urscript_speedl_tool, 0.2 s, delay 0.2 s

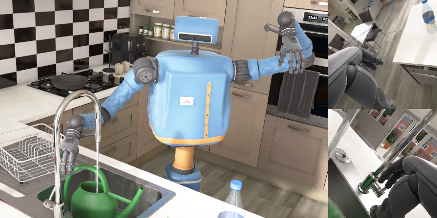R -331 794 1416, -2 93 -37, -5 -37 -93, 47, tips 16 15 123, 26 78 125, 6 78 124, -15 78 121. L 564 370 1681, 0 100 0, -22 0 97, 96, tips 17 13 122, 29 -106 123, 6 -107 125, -18 -107 121. Camera 935, 2 34 94, 100 -7 0

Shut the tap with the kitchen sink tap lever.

speedl(in_tool([-0.002, -0.011, 0.038, 0.00, 0.00, 0.00]), a=5) # right
rq_move(131) # right
set_thumb([0.000, 0.000, 0.000]) # right
set_index([0.000, 0.000, 0.000]) # right
set_middle([0.000, 0.000, 0.000]) # right
set_ring([0.000, 0.000, 0.000]) # right
speedl(in_tool([0.000, 0.000, 0.000, 0.00, 0.00, 0.00]), a=5) # left
rq_move(0) # left
set_thumb([0.000, 0.000, 0.000]) # left
set_index([0.000, 0.000, 0.000]) # left
set_middle([0.000, 0.000, 0.000]) # left
set_ring([0.000, 0.000, 0.000]) # left
